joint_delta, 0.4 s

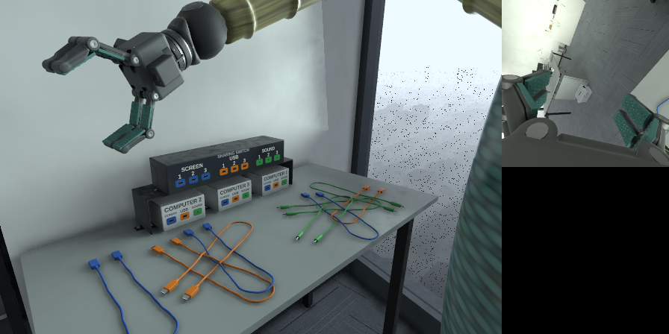R joints 127 13 65 110 11 -22 4, 532 324 383, -24 84 -49, 23 -44 -87, 112. Torso joints 621. Camera 79 353 430, 81 -50 -30, -53 -85 -2

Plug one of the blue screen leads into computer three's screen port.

R475519488486290385696501
